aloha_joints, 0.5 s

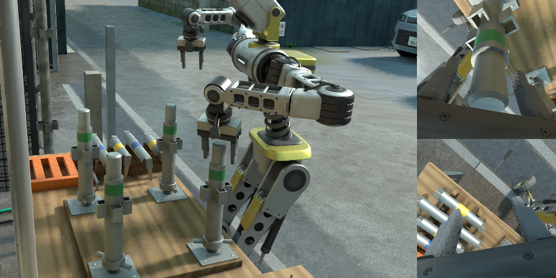R joints 51 120 -38 135 109 -99 -43, 198 -424 444, -12 -17 -98, -91 41 4, 64. L joints 99 96 -101 134 -77 88 -86, 249 316 334, -14 -22 -97, 83 -55 0, 70. Torso joints 413. Base. Camera 564 1470 814, -22 -91 -34, -98 21 6
[1.736, 1.682, -1.771, 2.332, -1.350, 1.537, -1.508, 0.63, 0.899, 2.096, -0.662, 2.360, 1.896, -1.730, -0.746, 0.58, 0.413, 0.000, 0.000, 0.000]

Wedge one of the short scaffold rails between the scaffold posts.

[1.850, 1.650, -1.565, 2.302, -1.130, 1.764, -1.428, 0.63, 0.899, 2.096, -0.661, 2.359, 1.897, -1.731, -0.746, 0.58, 0.412, 0.000, 0.000, 0.000]
